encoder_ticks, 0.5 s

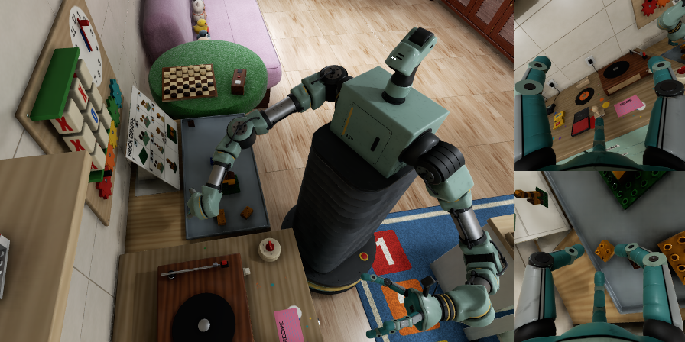R joints 74 14 -102 48 99 -114 -7, 613 -297 69, -5 -59 -81, 6 80 -59, 52, tips 0 -34 147, 29 17 147, -29 17 146. L joints -17 45 39 122 -91 55 -141, 449 379 348, 84 -53 -7, -53 -85 3, 142, tips 0 82 147, 71 -41 147, -71 -41 147. Torso joints 369. Base. Camera 802 336 1138, -36 -47 -80, -82 57 3
2895,2210,887,2598,3176,751,1965,52,0,-34,147,29,17,147,-29,17,146,1860,2557,2487,3438,1009,2669,441,142,0,82,147,71,-41,147,-71,-41,147,369,0,0,2048

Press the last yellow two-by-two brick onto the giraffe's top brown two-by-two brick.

2877,2212,891,2577,3144,792,1927,51,0,-33,147,29,17,147,-29,17,146,1860,2556,2486,3437,1009,2669,441,142,0,82,147,71,-41,147,-71,-41,147,369,0,0,2048
